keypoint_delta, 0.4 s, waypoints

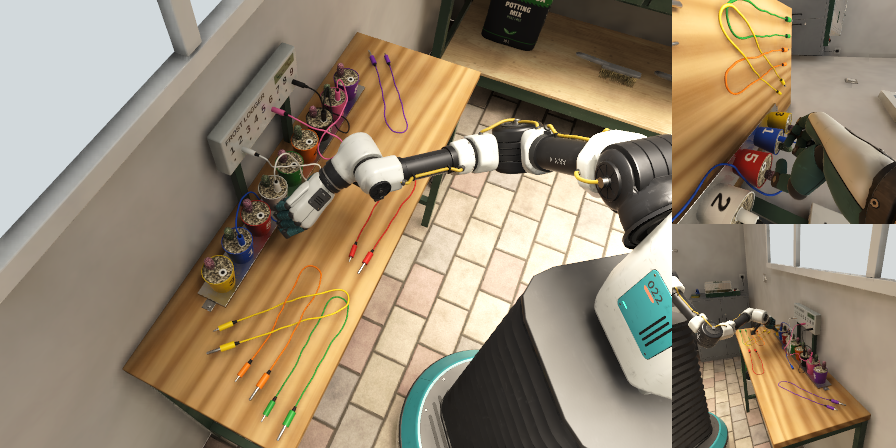R -121 954 582, -72 64 27, -31 4 -95, 10, tips 17 29 106, 17 65 108, 7 43 74, -10 41 65, -22 39 59. Base. Camera 1064, -1 86 51, 100 1 0

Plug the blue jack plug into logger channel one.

R516478537586540533563545535t500500500i500500500m500500500r500499500l500500500 B500500500
